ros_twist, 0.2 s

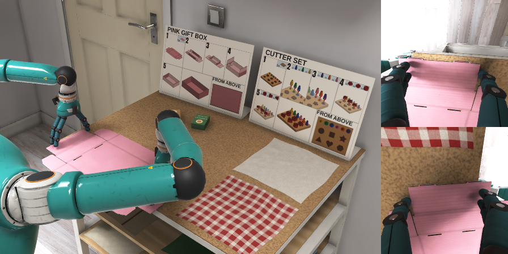R 486 -243 20, -8 0 -100, -100 0 8, 126, tips 0 -75 145, 12 74 146, -12 74 147. L 484 237 20, -8 1 -100, 100 0 -8, 126, tips 0 76 145, 12 -74 147, -12 -74 146. Base. Camera -267 -972 897, 65 54 -53, 64 -77 0

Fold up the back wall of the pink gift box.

right_twist: {linear: {x: 0.013, y: 0.019, z: 0.077}, angular: {x: 0.00, y: 0.00, z: 0.00}}
right_gripper: {position: 0.126}
right_thumb: {thumb_x: 0.000, thumb_y: 0.000, thumb_z: 0.000}
right_index: {index_x: 0.000, index_y: 0.000, index_z: 0.000}
right_middle: {middle_x: 0.000, middle_y: 0.000, middle_z: 0.000}
left_twist: {linear: {x: 0.002, y: -0.004, z: 0.036}, angular: {x: 0.00, y: 0.00, z: 0.00}}
left_gripper: {position: 0.126}
left_thumb: {thumb_x: 0.000, thumb_y: -0.019, thumb_z: 0.007}
left_index: {index_x: 0.000, index_y: 0.015, index_z: 0.005}
left_middle: {middle_x: 0.000, middle_y: 0.012, middle_z: 0.005}
cmd_vel: {linear: {x: 0.000, y: 0.000}, angular: {z: 0.00}}
